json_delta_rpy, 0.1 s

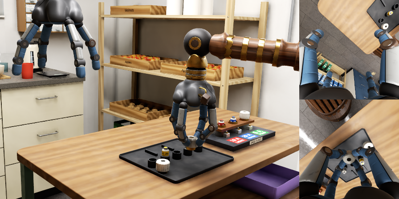R 518 -32 955, 1 1 -100, 98 22 1, 33, tips 0 -26 178, 26 0 178, 0 27 178, -27 0 178. L 683 307 1169, 0 0 -100, 0 -100 0, 195, tips 0 110 179, 110 0 179, 0 -110 179, -110 0 179. Base. Camera -168 723 1283, 74 -64 -21, -64 -76 3

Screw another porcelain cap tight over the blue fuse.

{"right": {"position": {"x": 4.7, "y": -13.6, "z": 12.0}, "rotation": {"roll": -0.2, "pitch": 0.2, "yaw": 7.3}, "grip": 0.09}}
